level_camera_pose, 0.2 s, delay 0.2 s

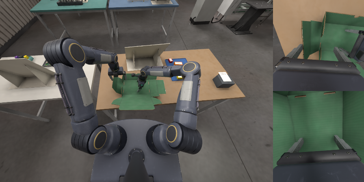R 16 759 489, -26 97 0, -1 0 100, 108. L -153 636 487, 6 100 0, 100 -6 2, 110. Base. Head 0 60. Camera 776, 0 87 50, 100 0 0
R504690372474597500499500600108 L462659372506600500600494502110 B500500500 E500500

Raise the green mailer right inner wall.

R504691372474597499499500600108 L472652372507600500600493502110
